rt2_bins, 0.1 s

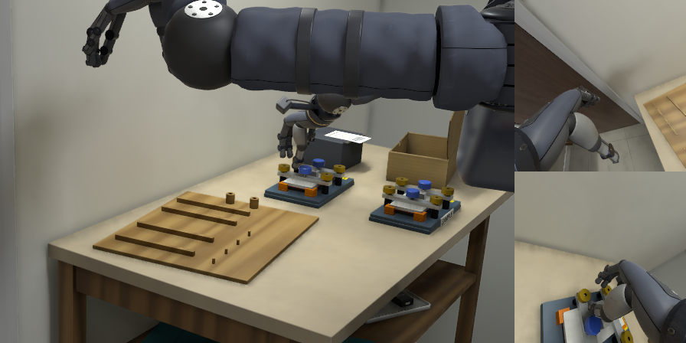R 519 -601 71, 13 -16 -98, 64 -74 21, 37, tips 18 21 124, 24 73 125, 6 73 126, -10 40 66, -21 38 59. L 612 -4 357, 0 0 -100, -100 0 0, 96, tips 15 12 123, 21 -106 124, 4 -106 125, -13 -107 122, -28 -104 102. Base. Camera 73 1142 578, 27 -92 -29, -95 -30 6

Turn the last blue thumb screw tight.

0 120 129 128 128 128 128 155 127 127 128 128 128 128 128 128 128 128 128 128 128 128 128 128 128 128 128 128 128 0 128 128 128 128 128 128 128 128 128 128 128 128 128 128 128 128 128 128
